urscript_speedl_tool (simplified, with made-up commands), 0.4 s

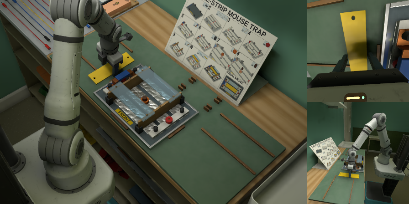R -190 1148 1111, -11 99 12, 65 17 -74, 62. Base. Camera 1181, -1 78 63, 100 1 0

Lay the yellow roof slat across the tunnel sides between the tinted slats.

speedl(in_tool([0.000, 0.000, 0.000, 0.00, 0.00, 0.00]), a=5)
rq_move(153)
set_base([0.000, 0.000, 0.000])
